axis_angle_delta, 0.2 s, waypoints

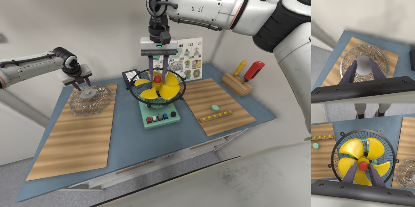R 534 -139 237, 0 0 -100, 22 98 0, 44. L 732 270 118, 45 23 -86, 45 -89 0, 48. Base. Head -15 50. Camera 145 -21 534, 62 -17 -76, -27 -96 0

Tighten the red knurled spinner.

right position: 0.0 0.0 -0.1; rotation: -0.34 0.33 -0.88 0.2; gripper: 2.3
left position: 0.0 0.0 0.0
base: 0.0 0.0 0.0
head: 0.1 -0.1
